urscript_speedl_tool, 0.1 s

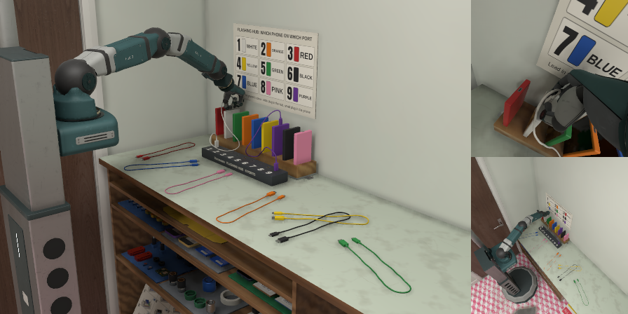R -17 568 2304, -13 95 27, 82 -5 58, 1, tips 18 35 106, 19 56 107, 7 45 63. Base. Camera 732, 0 32 95, 100 1 0

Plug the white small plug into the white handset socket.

speedl(in_tool([0.013, 0.002, -0.011, 0.03, -0.04, -0.03]), a=5)
rq_move(255)
set_thumb([0.000, 0.000, 0.000])
set_index([0.000, 0.000, 0.000])
set_middle([0.000, 0.000, 0.000])
set_base([0.000, 0.000, 0.00])
